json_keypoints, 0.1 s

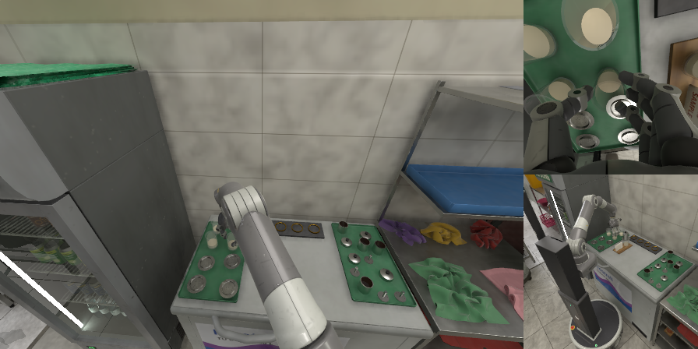R 724 152 81, -1 -2 -100, -51 -86 3, 53, tips 0 -41 176, 30 21 178, 0 35 178, -30 19 178. Base. Camera 28 139 901, 83 -17 -54, -20 -98 0
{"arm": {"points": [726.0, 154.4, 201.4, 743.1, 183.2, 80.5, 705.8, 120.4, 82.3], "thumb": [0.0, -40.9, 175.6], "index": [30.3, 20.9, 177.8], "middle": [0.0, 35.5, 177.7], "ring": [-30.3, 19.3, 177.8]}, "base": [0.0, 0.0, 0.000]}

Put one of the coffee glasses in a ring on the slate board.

{"arm": {"points": [726.0, 154.6, 202.2, 739.2, 176.6, 81.5, 709.9, 127.3, 83.0], "thumb": [0.0, -20.9, 170.6], "index": [30.3, 9.9, 174.9], "middle": [0.0, 26.3, 175.8], "ring": [-30.3, 8.3, 174.8]}}
